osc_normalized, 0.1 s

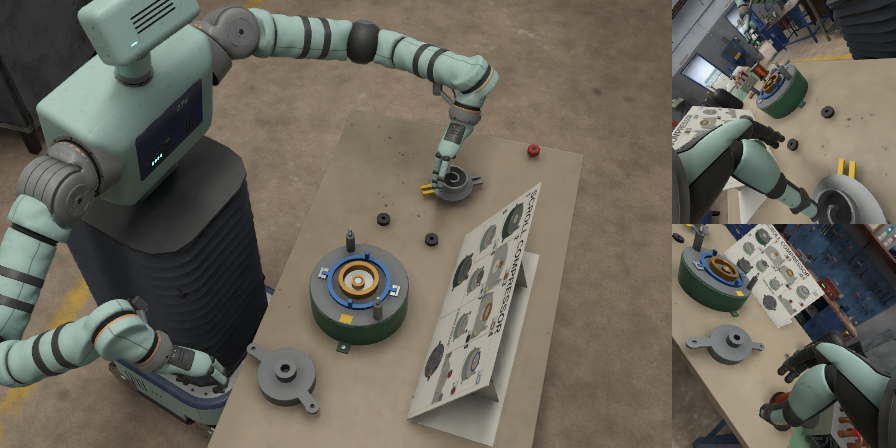R 436 -341 173, 0 0 -100, 90 43 0, 40, tips 13 13 104, 18 66 105, 3 65 105. L 541 328 109, 0 -1 -100, -12 99 -1, 81, tips 12 8 104, 17 -87 105, 3 -87 105. Base. Camera 980 -699 1367, -35 50 -79, 84 54 -4

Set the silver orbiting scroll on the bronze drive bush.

[0.000, 0.002, 0.001, 0.000, 0.000, 0.000, 0.00, 0.000, 0.000, 0.000, 0.000, 0.000, 0.000, 0.000, 0.000, 0.000, 0.002, 0.085, -0.042, 0.002, 0.006, -0.013, -1.00, 0.000, 0.000, 0.000, 0.000, 0.000, 0.000, 0.000, 0.000, 0.000, 0.000, 0.000, 0.000]
